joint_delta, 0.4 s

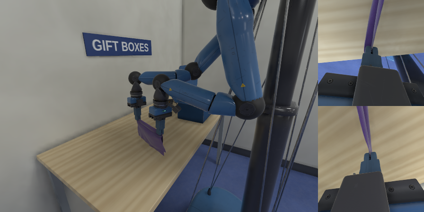R joints -42 37 56 3 -91 -119, 497 178 149, -2 6 -100, 33 94 5, 2. L joints 7 -24 131 -2 -104 -26, 293 248 149, 5 4 -100, -32 -95 -5, 2. Torso joints 797. Base. Camera -65 743 471, 56 -77 -31, -82 -57 -4

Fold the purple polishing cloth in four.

R508444563497517491498 L425484476474533571498
